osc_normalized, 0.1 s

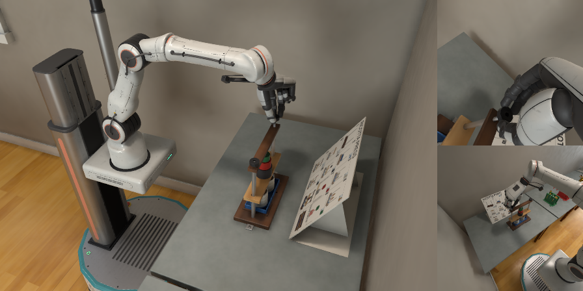R 645 104 308, 20 0 -98, 1 100 0, 22, tips 22 46 175, 33 91 178, 9 88 176, -14 61 80, -31 59 72. Base. Camera 914 -966 1055, -32 71 -62, 92 38 -4

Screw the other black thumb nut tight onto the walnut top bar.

[0.000, 0.000, 0.000, -0.005, 0.000, 0.002, 0.90, 0.000, 0.000, 0.000, 0.000, 0.000, 0.000, 0.000, 0.000, 0.000, 0.000, 0.000, 0.000, 0.000, 0.000, 0.000, 0.000, 0.000, 0.000]
